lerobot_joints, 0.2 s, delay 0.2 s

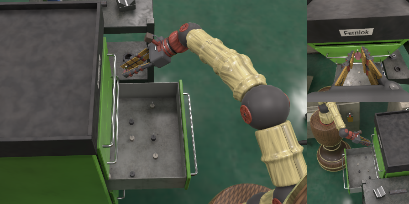R joints 38 -7 60 63 -122 -59 -100, 662 -232 579, 65 42 -64, 54 -84 0, 23. Torso joints 129. Camera 181 397 1617, 27 -46 -85, -86 -52 0
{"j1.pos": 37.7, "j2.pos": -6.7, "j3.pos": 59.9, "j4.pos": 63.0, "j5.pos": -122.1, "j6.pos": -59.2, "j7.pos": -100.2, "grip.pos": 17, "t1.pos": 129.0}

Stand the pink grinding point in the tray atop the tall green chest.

{"j1.pos": 36.6, "j2.pos": -4.6, "j3.pos": 51.0, "j4.pos": 59.1, "j5.pos": -126.2, "j6.pos": -64.4, "j7.pos": -89.8, "grip.pos": 14, "t1.pos": 129.3}
